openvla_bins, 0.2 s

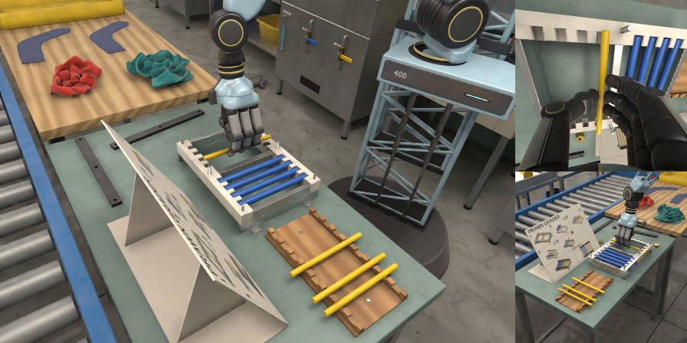R -50 -73 973, 6 87 49, 57 38 -73, 6, tips 0 -15 175, 30 14 178, 0 14 177, -30 14 178. Base. Camera 1415, 5 -77 -63

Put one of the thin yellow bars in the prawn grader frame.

128 129 129 128 128 128 0 128 128 128 128 128 128 128 128 128 128 128 128 128 128 128
